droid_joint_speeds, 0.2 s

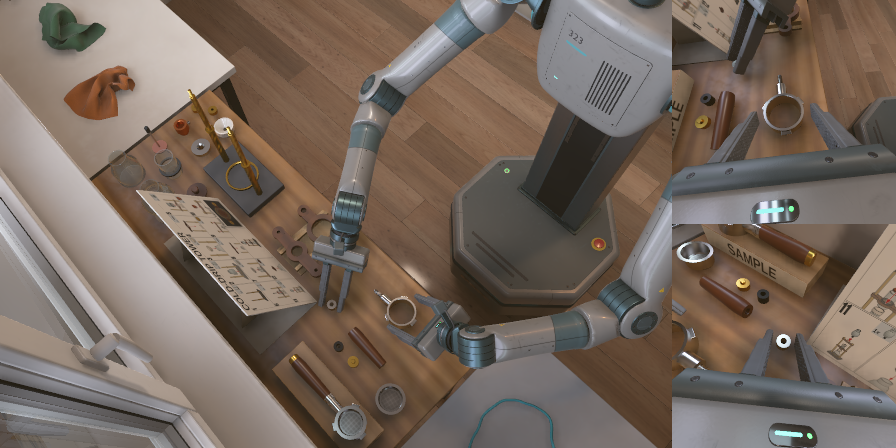R joints 37 25 -45 84 -145 52 10, 774 -128 760, 62 34 -71, 48 -88 0, 38. L joints 38 19 -37 80 -109 75 -55, 661 23 781, 6 -69 -72, -100 -9 0, 90. Torso joints 724. Base. Camera 933 271 2148, -20 -36 -91, -74 66 -10

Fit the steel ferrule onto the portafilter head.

[0.00, 0.00, 0.00, 0.00, 0.00, 0.00, 0.00, 0.70, -0.03, -0.10, 0.03, -0.15, -0.07, -0.03, -0.11, 0.30, -0.002, 0.000, 0.000, 0.00]
